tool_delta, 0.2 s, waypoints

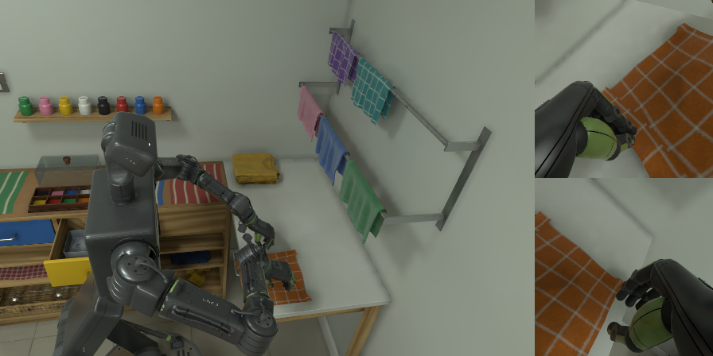R 144 1113 865, 8 100 2, 95 -8 29, 30, tips 15 25 124, 21 69 125, 4 69 125, -13 70 122, -28 72 109. L 95 1162 1060, 2 99 -10, -100 2 1, 0, tips 14 -40 125, 22 -49 125, 4 -50 125, -13 -51 122, -28 -53 110. Base. Camera 1383, 6 60 79, 100 -10 0

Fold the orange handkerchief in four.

R501500504501500499499t500500500i500499500m500500500r500500500l500499500 L500501500498497515500t501497499i500499500m500500500r500500500l500500500
